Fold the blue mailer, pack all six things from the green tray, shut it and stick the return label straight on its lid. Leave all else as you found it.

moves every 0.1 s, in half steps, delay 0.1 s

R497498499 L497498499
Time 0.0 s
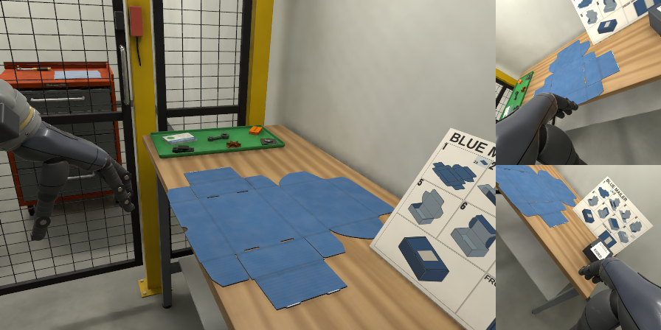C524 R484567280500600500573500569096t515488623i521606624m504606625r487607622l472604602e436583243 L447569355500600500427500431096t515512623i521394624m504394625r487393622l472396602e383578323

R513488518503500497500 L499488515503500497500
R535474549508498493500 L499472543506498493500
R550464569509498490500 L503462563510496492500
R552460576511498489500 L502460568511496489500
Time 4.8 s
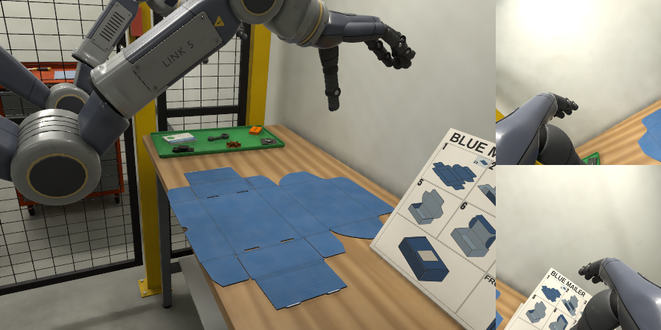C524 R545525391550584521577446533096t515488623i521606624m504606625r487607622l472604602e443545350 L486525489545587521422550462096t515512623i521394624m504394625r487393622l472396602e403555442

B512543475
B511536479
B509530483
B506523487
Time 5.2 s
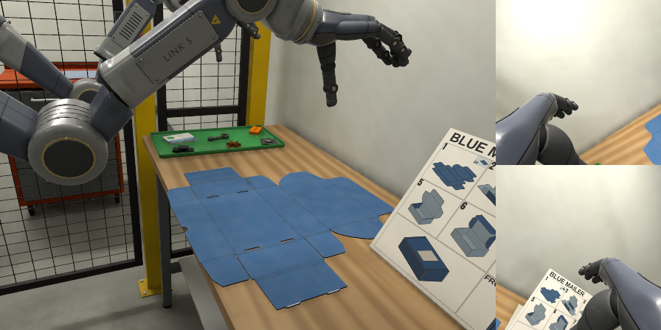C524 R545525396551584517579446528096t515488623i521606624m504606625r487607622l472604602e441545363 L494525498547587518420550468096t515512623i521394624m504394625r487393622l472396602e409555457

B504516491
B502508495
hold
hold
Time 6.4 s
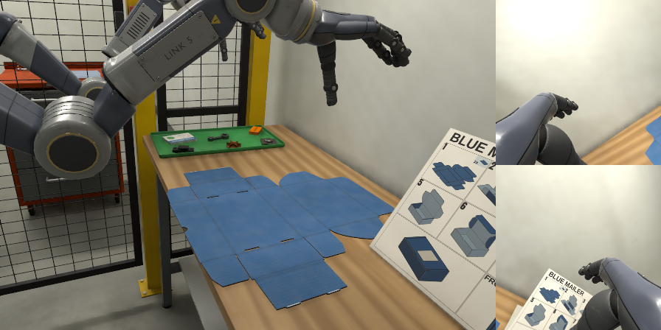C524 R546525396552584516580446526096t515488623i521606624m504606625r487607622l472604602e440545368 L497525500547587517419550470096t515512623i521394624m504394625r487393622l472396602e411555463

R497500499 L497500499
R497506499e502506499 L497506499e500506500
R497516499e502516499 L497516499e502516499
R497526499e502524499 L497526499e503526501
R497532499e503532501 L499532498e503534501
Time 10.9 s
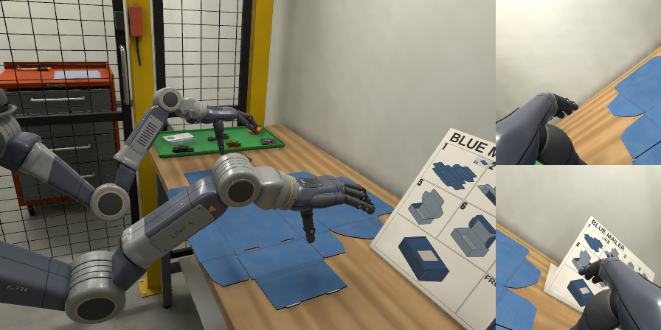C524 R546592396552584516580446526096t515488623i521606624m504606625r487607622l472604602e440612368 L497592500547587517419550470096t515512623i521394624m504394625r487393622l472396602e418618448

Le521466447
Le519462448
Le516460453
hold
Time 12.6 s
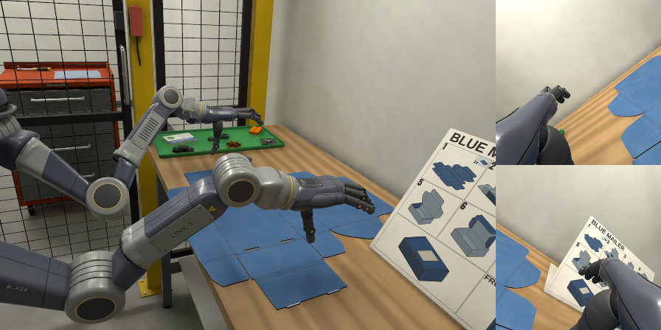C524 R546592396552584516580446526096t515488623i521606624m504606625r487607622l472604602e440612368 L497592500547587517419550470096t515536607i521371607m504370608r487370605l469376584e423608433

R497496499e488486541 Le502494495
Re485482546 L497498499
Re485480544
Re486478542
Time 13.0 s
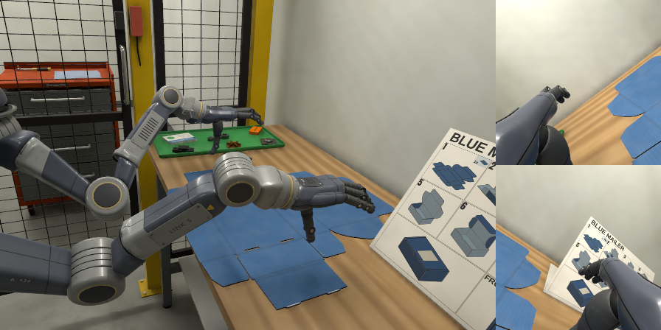C524 R546591396552584516580446526096t515488623i521606624m504606625r487607622l472604602e438610374 L497592500547587517419550470096t515536606i521370607m504370608r487369604l470376585e423607432

Re486472542
Re485470540
Re484468538
R497500499e488472530
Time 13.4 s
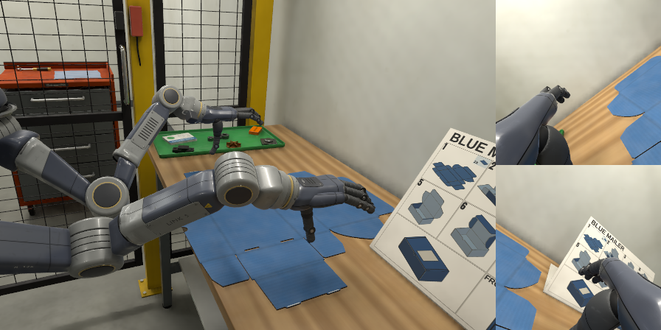C524 R546591396552584516580446526096t515488623i521606624m504606625r487607622l472604602e434604384 L497592500547587517419550470096t515536606i521370607m504370608r487369604l470376585e423607432

Re495484515
hold
R499498498
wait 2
Rt500499500i500501500
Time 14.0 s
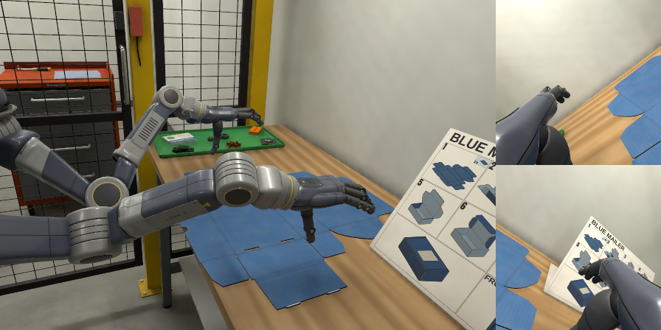C524 R546592396552584516580446526096t515488623i521606624m504606625r487607622l472604602e433601388 L497592500547587517419550470096t515536606i521370607m504370608r487369604l470376585e423607432

Rt500494498i500507497m500504498r500502499
Rt500486492i500514492m500512493r500508496l500504497
Rt502480487i500522485m500515490r500516490l499511492
Rt501482486m500516488r500518487l499515488
Rt499489491i500512489m500510492r500512490l498516486
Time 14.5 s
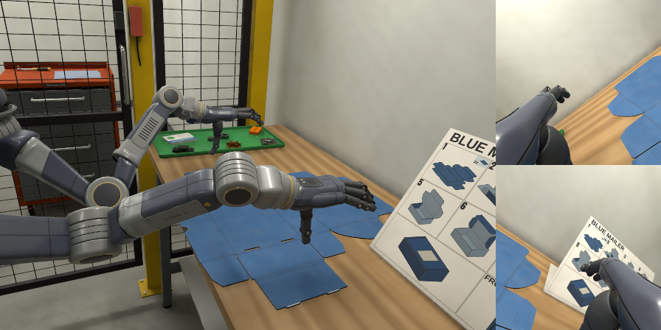C524 R546591396552584516580446526096t515475617i521618619m504616619r487614618l472607600e433601388 L497592500547587517419550470096t515536606i521370607m504370608r487369604l470376585e423607432

Rt499495496i500505494m500509493r500507494
Rt499498498r500506495
Rm500504497l499504495
hold
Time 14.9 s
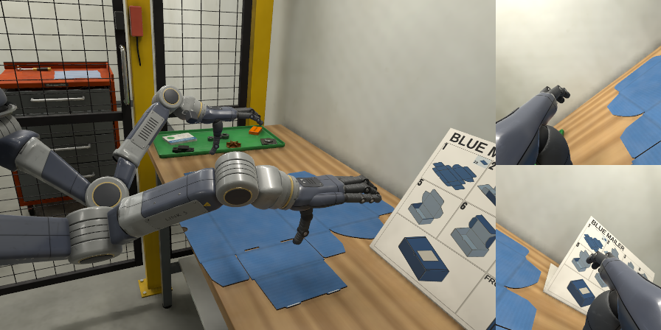C524 R546592396552584516580446526096t515464608i521629608m504629609r487628607l470622588e433601388 L497592500547587517419550470096t515536606i521370607m504370608r487369604l470376585e423607432

Rt500500499 L500492500
L501480502500498496500e502500512
L500466506503498492500e501504519
L499454509505498490500e503502525
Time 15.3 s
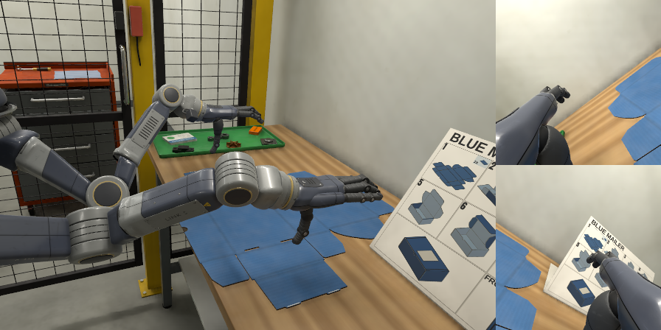C524 R546592396552584516580446526096t515464606i521629607m504631608r487631604l470624585e433601388 L497590500548586517420551469096t515536606i521370607m504370608r487369604l470376585e423607433

L502442510503498486500e504498526
L502432510504496483500e503500535
L502424506506496483500e501500542
L501420502508498482500e499500549
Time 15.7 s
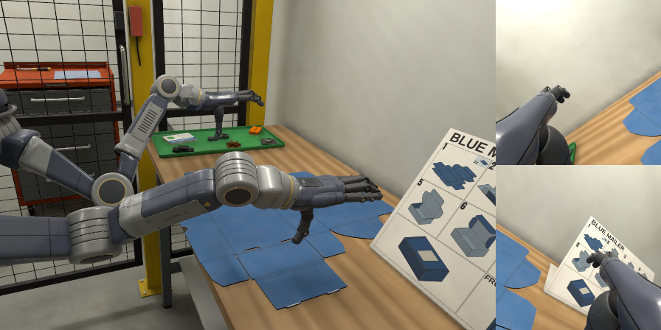C524 R546591396552584516580446526096t515464606i521629607m504631608r487631604l470624585e433601388 L498578502555580521426559469096t515536606i521370607m504370608r487369604l470376585e424607439

L500416500507500480500e498498556
L500416494507500480500e495498560
L501420487510502481500e493498560
L503428480511504483500e488498564
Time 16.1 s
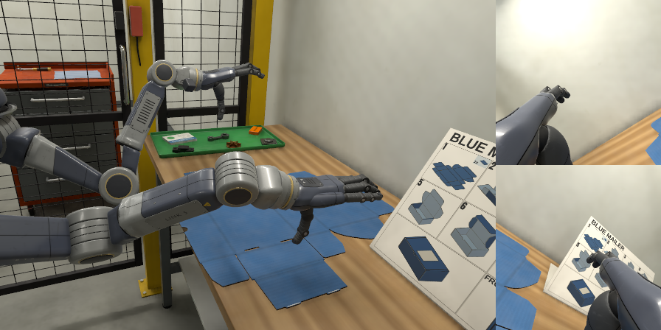C524 R546592396552584516580446526096t515464606i521629607m504631608r487631604l470624585e433601388 L499559503566571526435571472096t515536606i521370607m504370608r487369604l470376585e424606451

L503440475508504486500e484496570
L506452470507506491500e480494572
L510468469508508493500e476494571
L511488468505508496500e471496571
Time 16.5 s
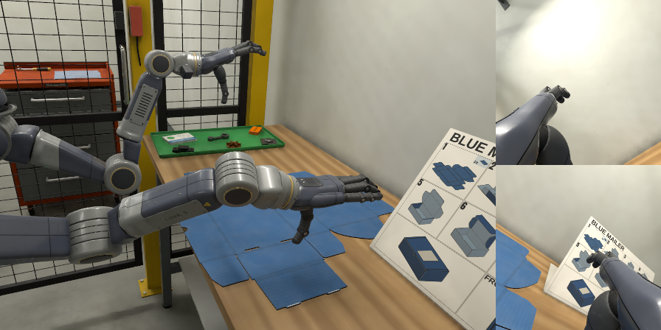C524 R546592396552584516580446526096t515464606i521629607m504631608r487631604l470624585e433601388 L501546498573562529441578480096t515536606i521370607m504370608r487369604l470376585e421605466

L512506470503506501500e467494570
L516522475502506506500e463492567
L516540479501506508500e460490564
L514556486498506511500e458492559
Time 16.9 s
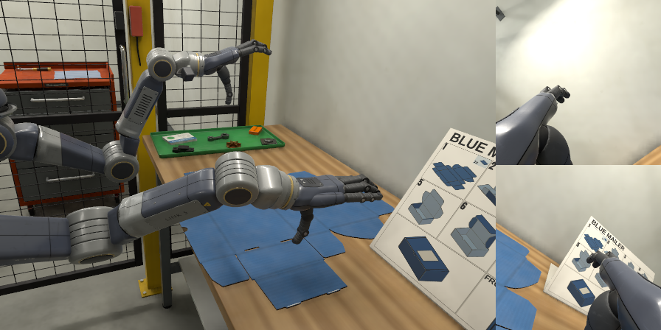C524 R546591396552584516580446526096t515464606i521629607m504631608r487631604l470624585e433601388 L505548491573562527439578485096t515536606i521370607m504370608r487369604l470376585e411603484

L511568494495504515500e457490555
L507578502494502517500e457488550
L504582509492500518500e456490547
L499584515492498518500e458488542
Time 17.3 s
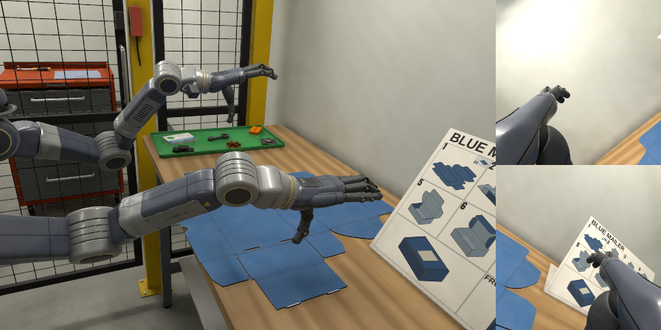C524 R546591397552584516580446526096t515464606i521629607m504631608r487631604l470624585e433601388 L507562490567570524431571484096t515536606i521370607m504370608r487369604l470376585e404602493

L494584517492496518500e460492535
L488580519491496516500e464492529
L486574520490496514500e465490526
L486566520490494514500e472490521
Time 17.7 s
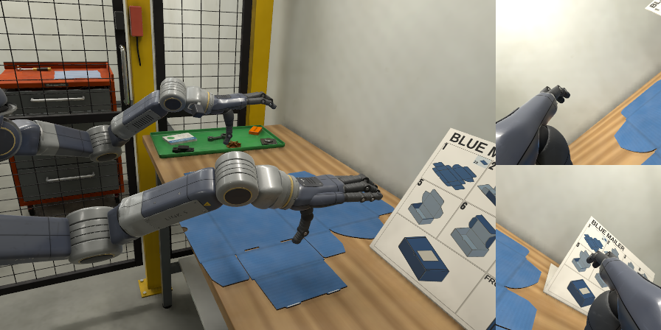C524 R546591397552584516580446526096t515464606i521629607m504631608r487631604l470624585e433601388 L506581494557580521423560478096t515536606i521370607m504370608r487369604l470376585e395600501

L486554518492494512500e477490517
L486542514495496508500e485496510
L490530508497496508500e489496506
L493516503498498505500e497496503
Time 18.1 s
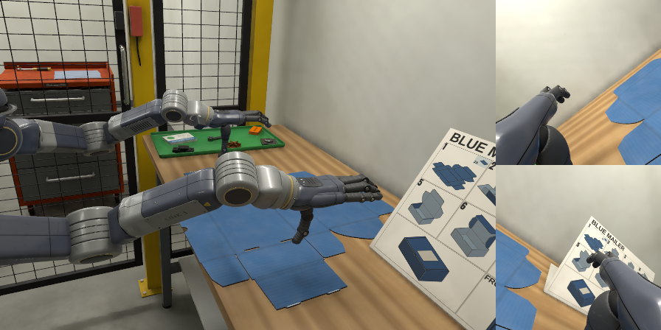C524 R546592397552584516580446526096t515464606i521629607m504631608r487631604l470624585e433601388 L503594499549585518420552471096t515536606i521370607m504370608r487369604l470376585e389598505

L496504501e497496503
Le502500499
hold
L499498496
